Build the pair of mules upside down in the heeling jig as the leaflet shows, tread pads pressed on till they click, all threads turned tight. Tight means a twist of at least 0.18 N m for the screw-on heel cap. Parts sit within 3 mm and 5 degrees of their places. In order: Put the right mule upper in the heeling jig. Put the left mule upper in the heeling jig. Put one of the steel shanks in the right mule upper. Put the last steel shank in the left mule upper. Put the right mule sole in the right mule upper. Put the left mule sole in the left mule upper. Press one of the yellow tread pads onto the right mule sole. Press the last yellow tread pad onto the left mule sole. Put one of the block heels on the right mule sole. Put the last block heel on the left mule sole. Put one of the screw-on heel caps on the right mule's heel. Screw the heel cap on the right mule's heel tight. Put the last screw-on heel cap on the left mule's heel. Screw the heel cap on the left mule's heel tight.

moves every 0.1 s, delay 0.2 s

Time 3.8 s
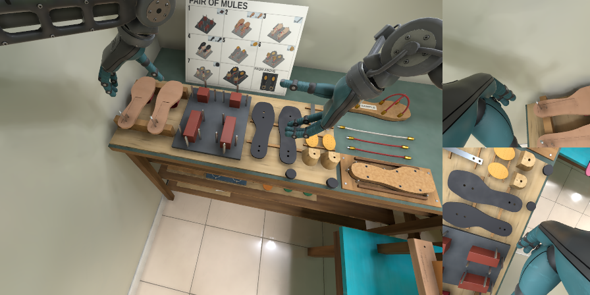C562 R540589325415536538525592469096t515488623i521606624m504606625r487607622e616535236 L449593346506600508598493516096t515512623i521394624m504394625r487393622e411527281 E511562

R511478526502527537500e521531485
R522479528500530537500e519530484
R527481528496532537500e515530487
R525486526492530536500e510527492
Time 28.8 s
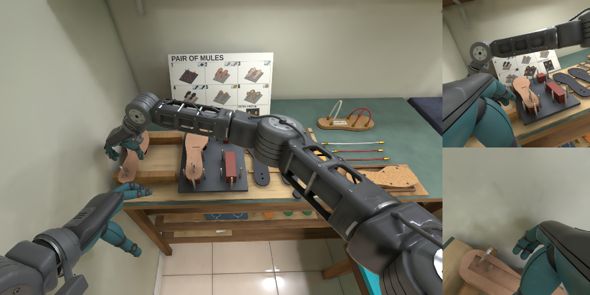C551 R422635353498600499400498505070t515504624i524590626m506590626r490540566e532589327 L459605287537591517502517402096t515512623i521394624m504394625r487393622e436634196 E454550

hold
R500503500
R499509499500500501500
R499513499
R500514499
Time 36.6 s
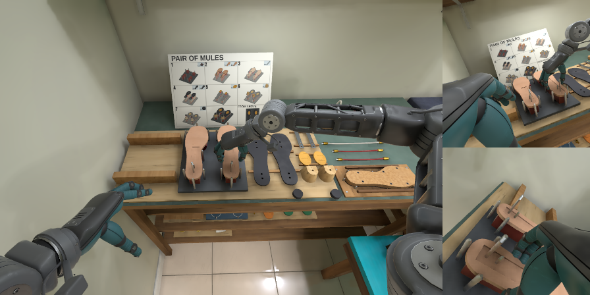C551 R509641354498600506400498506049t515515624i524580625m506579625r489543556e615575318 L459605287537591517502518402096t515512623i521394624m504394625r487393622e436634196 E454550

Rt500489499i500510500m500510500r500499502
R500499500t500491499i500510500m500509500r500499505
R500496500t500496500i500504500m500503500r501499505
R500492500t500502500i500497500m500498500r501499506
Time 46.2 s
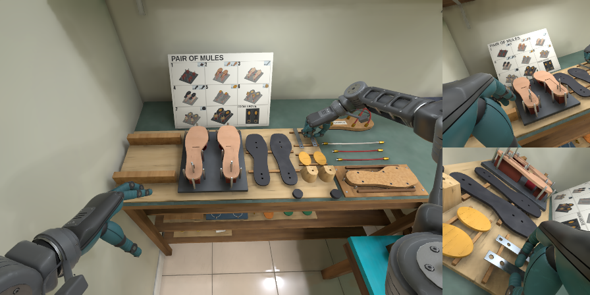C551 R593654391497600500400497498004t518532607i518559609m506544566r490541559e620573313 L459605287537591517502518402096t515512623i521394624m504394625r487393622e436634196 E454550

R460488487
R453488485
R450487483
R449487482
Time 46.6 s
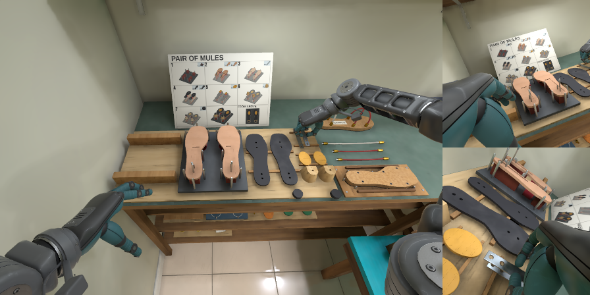C551 R581649387497600500400497498004t518532607i518559609m506545565r490542557e624571310 L459605287537591517502518402096t515512623i521394624m504394625r487393622e436634196 E454550

R449488482
R448489482
R448489482
R448488482
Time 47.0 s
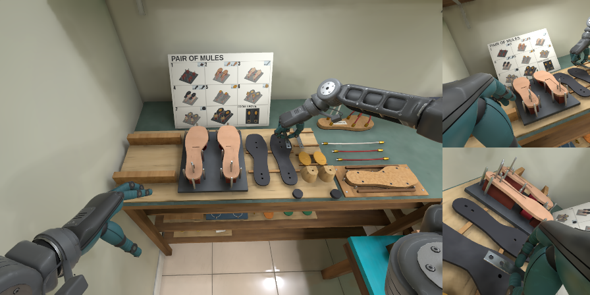C551 R559643380498600500400498498004t518532607i518559609m506545565r490542557e624569309 L459605287537591517502517402096t515512623i521394624m504394625r487393622e436634196 E454550

R448488483
R448489483
R448489482
R449488482
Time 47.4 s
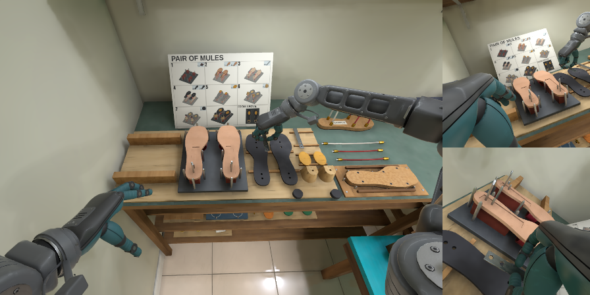C551 R537638372497600500400497498004t518532607i518559609m506545565r490542557e621570312 L459605287537591517502517402096t515512623i521394624m504394625r487393622e436634196 E454550

R449488482500501501500
R448489482
R448489482
R449488482e470507519
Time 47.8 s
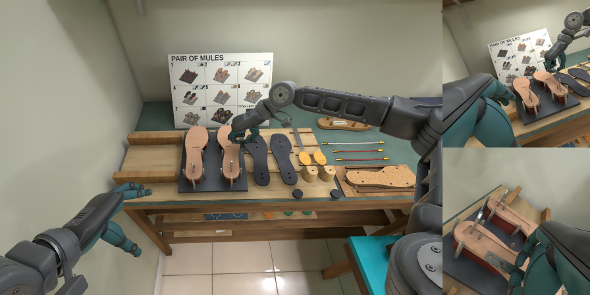C551 R516634365497600500400497499004t518532607i518559609m506545565r490542557e614574318 L459605287537591517502517402096t515512623i521394624m504394625r487393622e436634196 E454550

R450489483
R452489484
R459492486
R467493488
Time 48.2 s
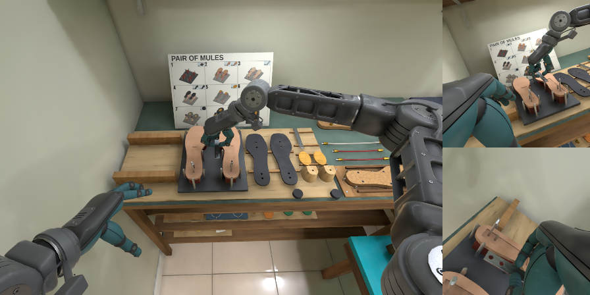C551 R496629358497600500400497499004t518532607i518559609m506545565r490542557e602578326 L459605287537591517502517402096t515512623i521394624m504394625r487393622e436634196 E454550

R477498492
R485501495
R492501497
hold
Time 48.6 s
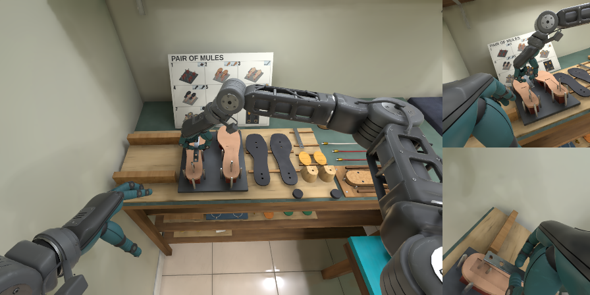C551 R479626353497600500400497499004t518532607i518559609m506545565r490542557e591580330 L459605287537591517502518402096t515512623i521394624m504394625r487393622e436634196 E454550

hold
hold
hold
R500503501496501500500
R500505502493501500500
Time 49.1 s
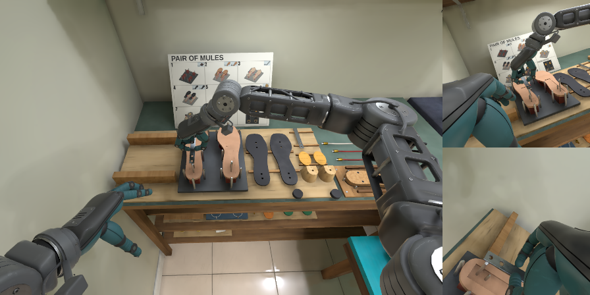C551 R477626352497600500400497499004t518532607i518559609m506545565r490542557e589580331 L459605287537591517502518402096t515512623i521394624m504394625r487393622e436634196 E454550

R499504502495501500500
hold
hold
hold
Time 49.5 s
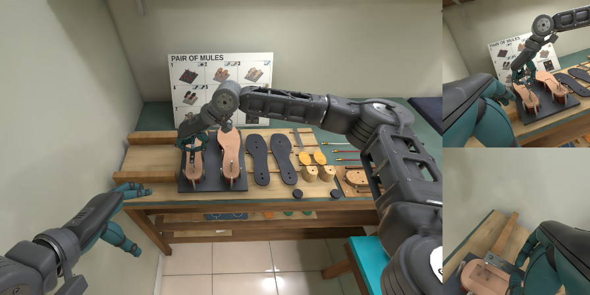C551 R477628352497600493400497501004t518532607i518559609m506545565r490542557e588581331 L459605287537591517502518402096t515512623i521394624m504394625r487393622e436634196 E454550

hold
R501501500
R501502500
R500503499
R500503500
R500503500
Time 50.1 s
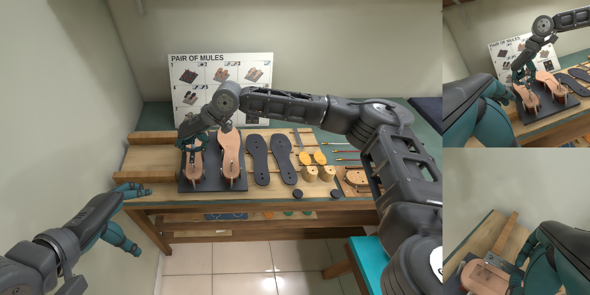C551 R477628352496600493400496501004t518532607i518559609m506545565r490542557e589581331 L459605287537591517502518402096t515512623i521394624m504394625r487393622e436634196 E454550

R500504500
hold
hold
hold
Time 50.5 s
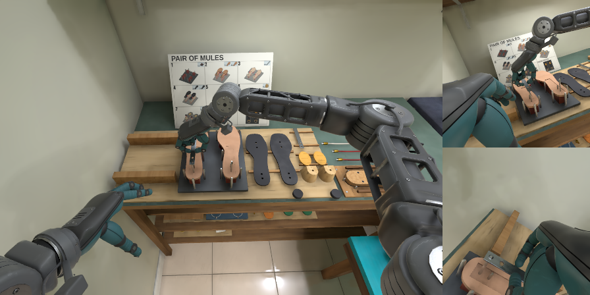C551 R477630352496600493400496501004t518532607i518559609m506545565r490542557e588582331 L459605287537591517502518402096t515512623i521394624m504394625r487393622e436634196 E454550

R500505500499500499500
R500510500
R500512500
R500512500499500500500
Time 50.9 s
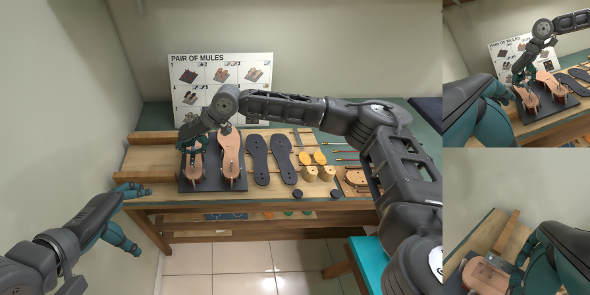C551 R477631352497600492400497501004t518532607i518559609m506545565r490542557e588582331 L459605287537591517502518402096t515512623i521394624m504394625r487393622e436634196 E454550

R500511500
R500511500
hold
R500503500
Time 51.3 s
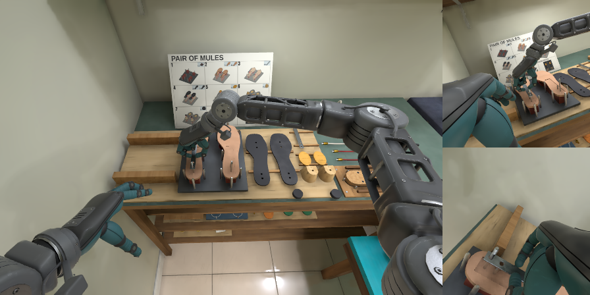C551 R477636352497600491400497501004t518532607i518559609m506545565r490542557e588584331 L459605287537591517502518402096t515512623i521394624m504394625r487393622e436634196 E454550

hold
hold
R500501500501500500500
R500503500
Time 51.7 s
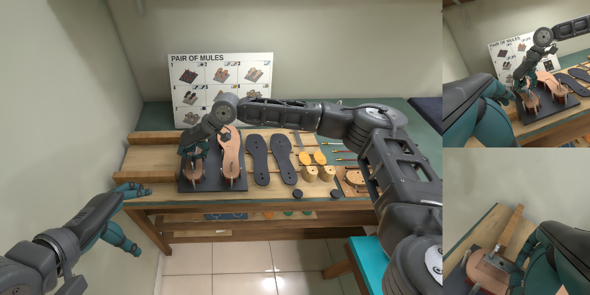C551 R477638352497600491400497501004t518532607i518559609m506545565r490542557e587584331 L459605287537591517502518402096t515512623i521394624m504394625r487393622e436634196 E454550

R500505500e501497500
R500505500
R500504501
R500506500
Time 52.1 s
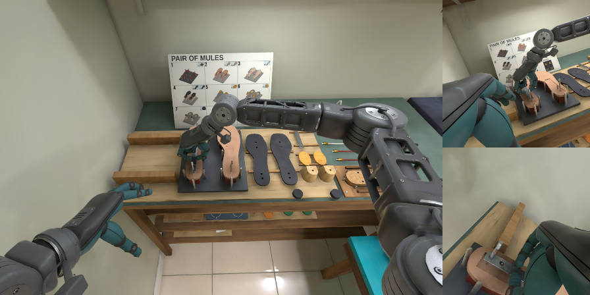C551 R477639352497600492400497501004t518532607i518559609m506545565r490542557e587584331 L459605287537591517502518402096t515512623i521394624m504394625r487393622e436634196 E454550

R500506500
R500506500
hold
hold
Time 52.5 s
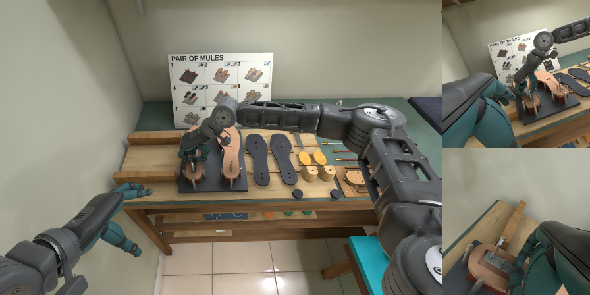C551 R477642352497600492400497501004t518532607i518559609m506545565r490542557e587584331 L459605287537591517502518402096t515512623i521394624m504394625r487393622e436634196 E454550

R500500500
hold
Rt501502499i501496498
Rt500501499i500499499
Rt500499500i500501500
R500500500t499497500i499504500
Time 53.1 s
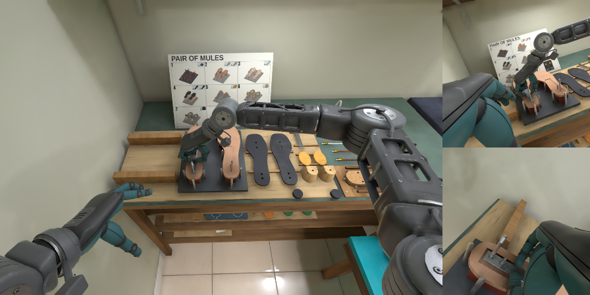C551 R477642352497600492400497501004t518532607i518559609m506545565r490542557e587585331 L459605287537591517502518402096t515512623i521394624m504394625r487393622e436634196 E454550

Rt499494500i499506500
Rt500494500i499509500m500499504r500499504
Rt500496500i499507499m500500506r500499505
Rm500500506r500499506
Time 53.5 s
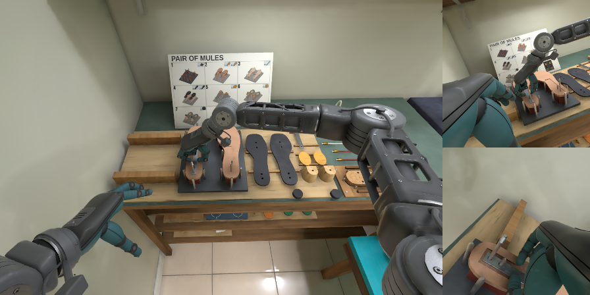C551 R477642352497600492400497501011t517528607i518563609m506545565r490542557e587585331 L459605287537591517502518402096t515512623i521394624m504394625r487393622e436634196 E454550

Ri500501499m500500505r500499505
Rm500499504
Rr500500502
Rr500500501
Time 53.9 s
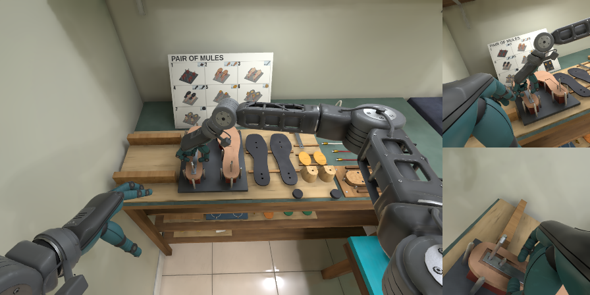C551 R477642352497600492400497501016t517525607i517569608m506544572r490540564e587585331 L459605287537591517502518402096t515512623i521394624m504394625r487393622e436634196 E454550

Rr500500501
hold
R500498500
R500494500
R502490501
R509486503
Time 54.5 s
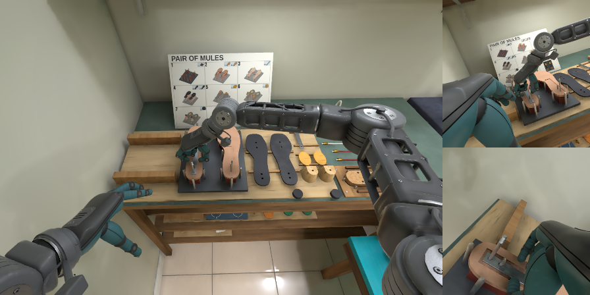C551 R477642352497600492400497501016t517525607i517569608m506543574r490540566e587585331 L459605287537591517502518402096t515512623i521394624m504394625r487393622e436634196 E454550

R518485507
R530490512501500500500
R540495515
R546500517
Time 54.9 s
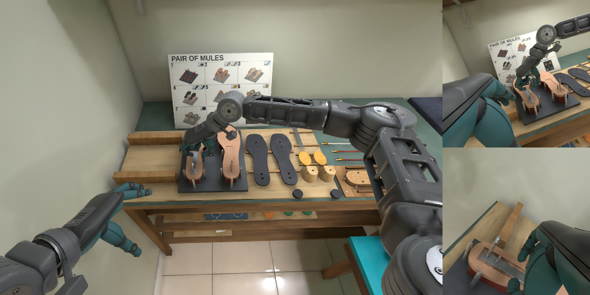C551 R482636354497600493400497501016t517525607i517569608m506543574r490540566e591583330 L459605287537591517502518402096t515512623i521394624m504394625r487393622e436634196 E454550

R549503519501499500500
R550505519
R549506519
R549508519501500500500
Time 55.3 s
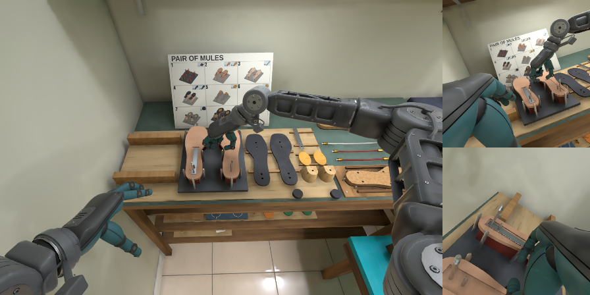C551 R502636361497600495400497500016t517525607i517569608m506543574r490540566e603579325 L459605287537591517502518402096t515512623i521394624m504394625r487393622e436634196 E454550

R549508518
R550507518
R549507518
R549507519501500499500
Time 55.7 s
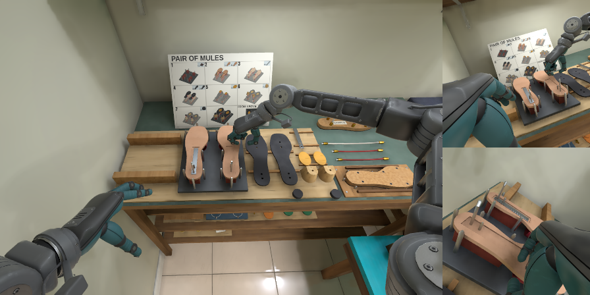C551 R523639369497600496400497500016t517525607i517569608m506543574r490540566e614575318 L459605287537591517502518402096t515512623i521394624m504394625r487393622e436634196 E454550

R549507519
R549507518501500500500
R549507518501499500500
R549507518e506500495
